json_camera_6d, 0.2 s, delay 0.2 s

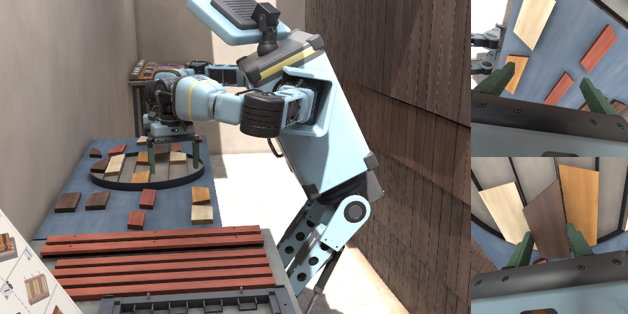R -270 -35 2107, 2 96 27, -100 4 -8, 55. L -168 26 1596, 2 96 27, -94 11 -32, 110. Base. Camera 583, -2 -96 -27
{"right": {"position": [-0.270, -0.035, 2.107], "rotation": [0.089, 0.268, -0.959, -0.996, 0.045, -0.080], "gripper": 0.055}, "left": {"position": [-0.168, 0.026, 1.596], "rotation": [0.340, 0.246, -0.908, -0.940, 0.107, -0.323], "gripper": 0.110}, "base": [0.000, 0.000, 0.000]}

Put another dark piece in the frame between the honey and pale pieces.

{"right": {"position": [-0.270, -0.028, 2.109], "rotation": [0.089, 0.268, -0.959, -0.996, 0.045, -0.080], "gripper": 0.046}, "left": {"position": [-0.167, 0.026, 1.596], "rotation": [0.340, 0.247, -0.908, -0.940, 0.107, -0.323], "gripper": 0.110}, "base": [0.000, 0.000, 0.000]}
